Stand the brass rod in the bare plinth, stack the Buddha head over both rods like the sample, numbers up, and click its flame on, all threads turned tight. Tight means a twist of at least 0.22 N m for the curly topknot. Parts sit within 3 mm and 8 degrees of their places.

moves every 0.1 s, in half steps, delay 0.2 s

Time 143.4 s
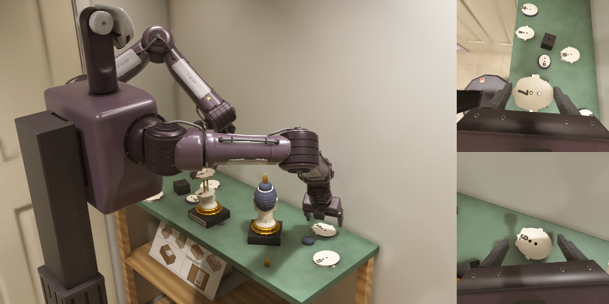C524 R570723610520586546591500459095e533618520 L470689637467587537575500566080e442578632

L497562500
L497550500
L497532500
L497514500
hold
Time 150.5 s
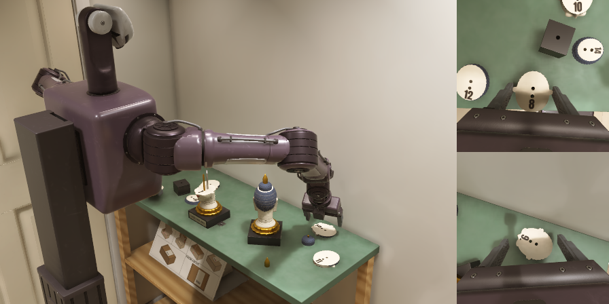C524 R569723610520587546591500459095e533619520 L423723676520597516563499423076e345614662

L571414443500498500500
L571412443
L571414443500498500500
L572416441
L576422437499498502500e616438519
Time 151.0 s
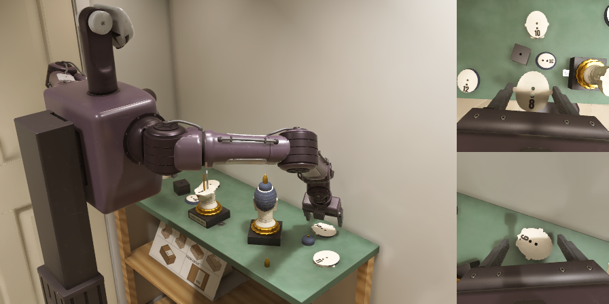C524 R569723610520587546591500459095e533619520 L440699663520596517565500424076e357610668

L579432434e625412503
L582452433500498500500e627418488
L582474433e623440477
L568496443500498500500e605460474
L550510458e578482478
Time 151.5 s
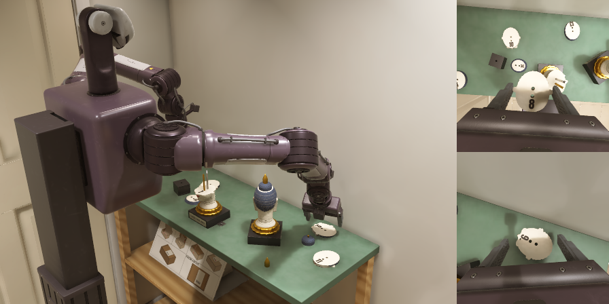C524 R569723610520587546591500459095e533618520 L461680646519597517566500425076e387593670

L527520475
L509524489
L501516496
L498504499
hold
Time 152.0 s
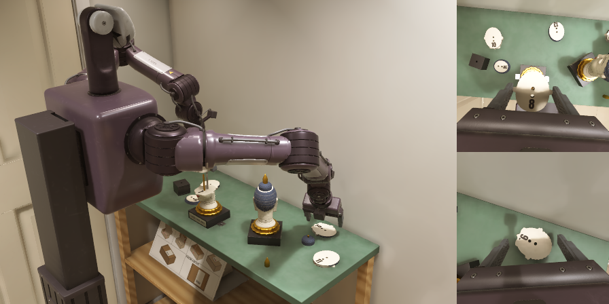C524 R570723610520587546591500459095e533618520 L474683637519597518567501426076e406588666

hold
hold
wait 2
L494498500
hold
hold
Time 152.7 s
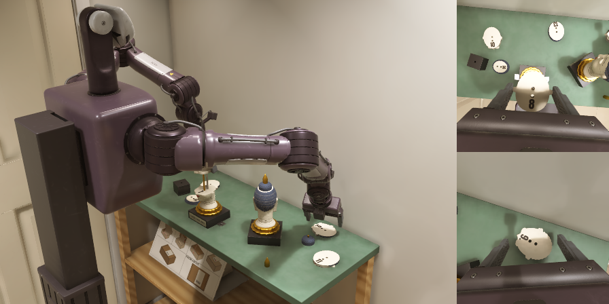C524 R569723610520587546591500459095e533618520 L474684637519597517567500426076e407589666

hold
R497514500 L498502499
R497532500500498500500 L497506500
R497536500 L497512500
R497530500 L497514500
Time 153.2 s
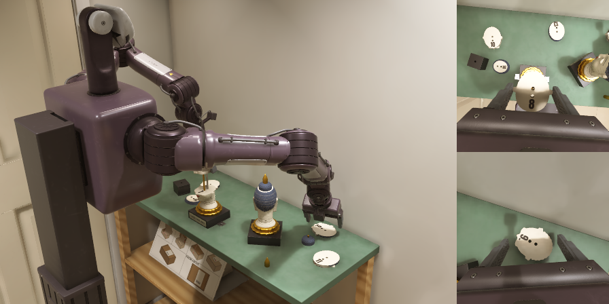C524 R569726610520586546591500460095e532619521 L473684637519597517567500426076e406589666

R498516499 L496518499
L496518499
L496510499
L497502500
hold
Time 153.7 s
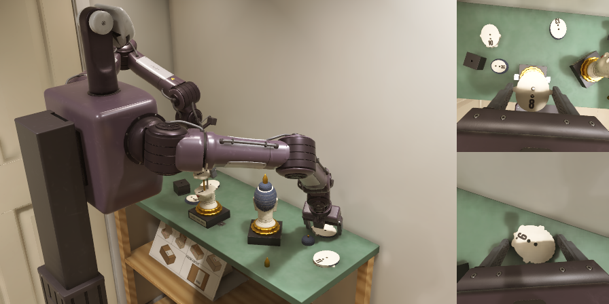C524 R570731610520587546592500460095e532623523 L473689637519597517567500425076e407591666

hold
R497498500500500500495
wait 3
R497498500498500499495
hold
R498498499500500500495
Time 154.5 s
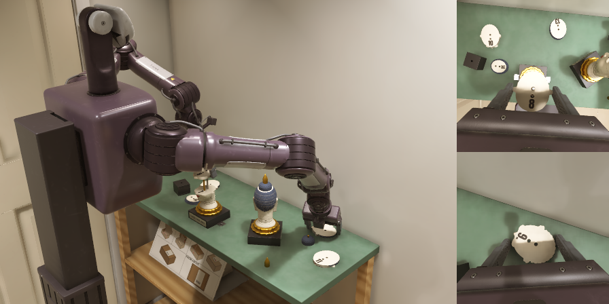C524 R569731610520587546592501460090e532623523 L473689637519597517567500425076e407592666

R498498499
hold
hold
R498498499500500500495
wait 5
R497498500
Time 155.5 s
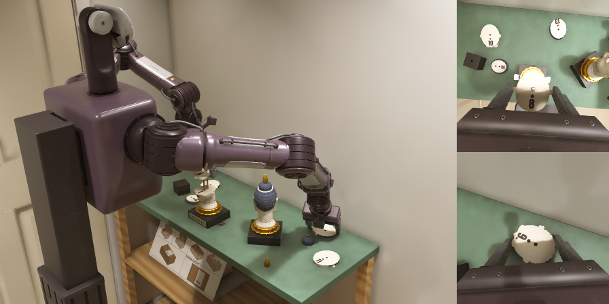C524 R570731610520587546592500460083e532623523 L473689637519597517567500425076e407592666

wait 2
L498498499497500503500
L498492499495500506500
L498492499495500503500
L497498500
L496504499
L497506500
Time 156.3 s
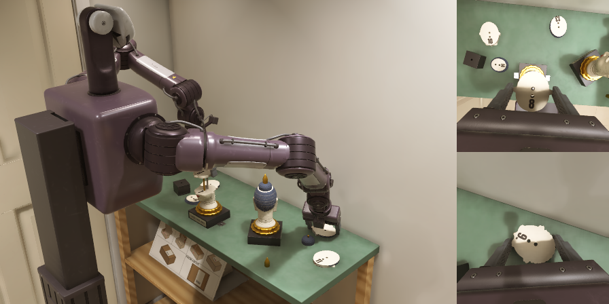C524 R569731610520587546592500460083e532623523 L473688637517598514567500425076e407591666

L497504500
hold
hold
L497498500
L497492500500498503500
hold
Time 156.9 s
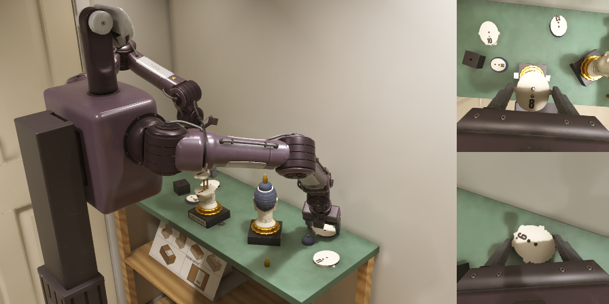C524 R569731610520587546592500460083e532623523 L473689637517598514567499425076e407592667

L497494500500500500500
hold
hold
hold
L498500499
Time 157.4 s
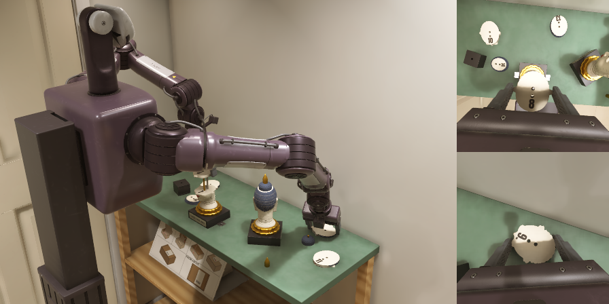C524 R569731610520587546592500460083e532623523 L473688637516598514567500426076e407591666

L498502499
L498506499
L498508499
hold
hold
hold
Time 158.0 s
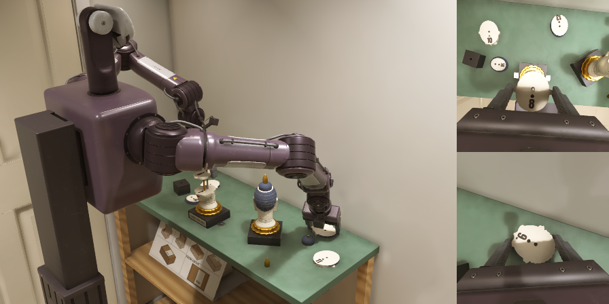C524 R569731610520587546592500460083e532623523 L474689637516598514567500426076e408592666

L496518499
L496540499
L497552500e516524500
L498552499e517524499
L497542497
L496526499
